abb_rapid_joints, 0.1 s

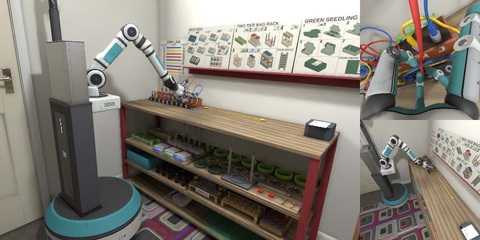R joints 19 33 111 125 30 36, 737 -119 863, 83 13 -55, -54 -8 -84, 24, tips 0 -18 131, 110 -36 132, 12 17 131, -12 17 131, -110 -36 131. Torso joints 563. Base. Camera -622 -1312 1173, 71 65 -27, 68 -74 2
MoveAbsJ [19.3,33.2,111.1,124.9,29.6,35.6], vmax, fine, tool0;
g_MoveTo 24.2;
Set_thumb [0.0,-18.5,131.0];
Set_index [110.3,-36.0,131.5];
Set_middle [12.4,17.0,131.4];
Set_ring [-12.2,16.9,131.4];
Set_little [-110.5,-36.0,131.3];
Set_torso [562.9];
Set_base [0.0,0.0,0.0];

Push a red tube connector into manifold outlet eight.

MoveAbsJ [19.4,33.9,111.3,125.9,30.2,34.3], vmax, fine, tool0;
g_MoveTo 18.8;
Set_thumb [0.0,-17.0,132.1];
Set_index [112.5,-36.6,128.9];
Set_middle [10.6,14.8,132.5];
Set_ring [-10.4,14.3,132.3];
Set_little [-112.2,-36.7,128.8];
